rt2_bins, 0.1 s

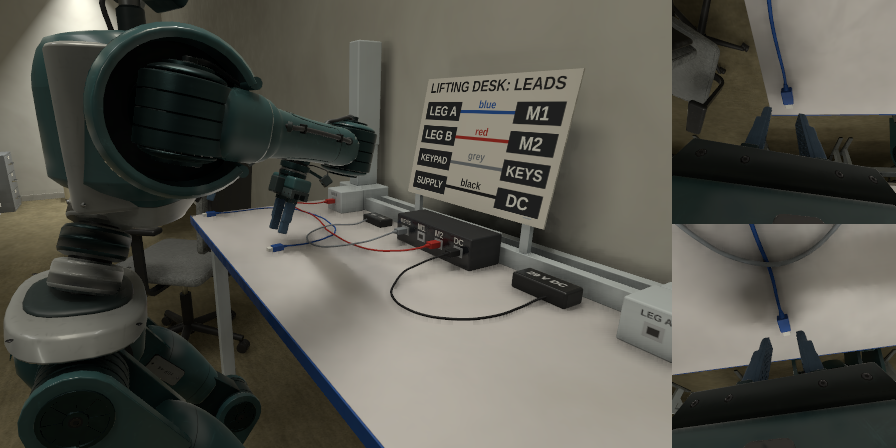R 306 191 58, -33 -3 -94, 10 -100 0, 35. L 238 585 66, -32 9 -94, -29 -96 1, 35. Base. Camera -26 -709 337, 46 85 -28, 88 -47 0

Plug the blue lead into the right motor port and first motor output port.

0 128 128 126 128 128 128 181 128 128 126 128 128 128 163 128 128 128
